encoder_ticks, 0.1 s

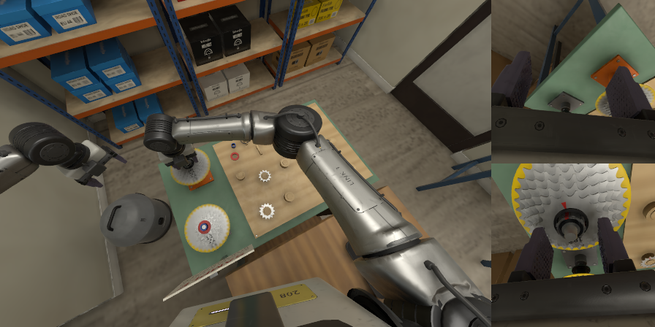R joints 78 -5 -89 79 77 -90 70, 465 152 164, 0 0 -100, 24 -97 0, 52. L joints 96 69 -105 112 88 -80 -93, 460 380 203, 0 0 -100, 70 -71 0, 85. Torso joints 392. Base. Camera 215 -10 687, 35 -7 -93, -19 -98 0
2930,1989,1040,2948,2929,1023,2845,52,3143,2834,848,3319,3053,1136,991,85,392,0,0,2048

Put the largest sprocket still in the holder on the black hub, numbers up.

2944,2050,1065,3025,2943,994,2862,81,3158,2831,828,3319,3057,1144,992,85,393,0,0,2048
